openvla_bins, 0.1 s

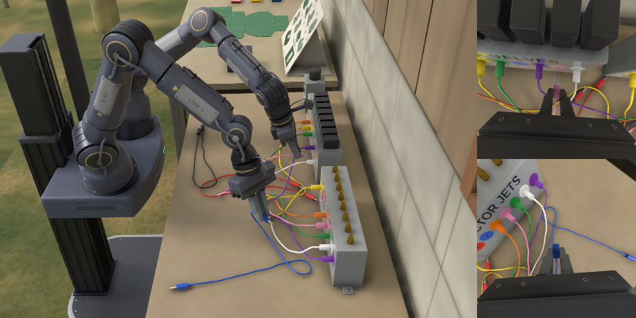R 59 137 1202, 28 90 34, -73 43 -53, 12. L 179 -19 1480, 39 75 53, -3 59 -81, 12. Base. Camera 1741, -4 -81 -59

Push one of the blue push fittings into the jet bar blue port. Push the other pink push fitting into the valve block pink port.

138 122 135 126 108 113 1 128 128 128 128 128 128 0 128 128 128
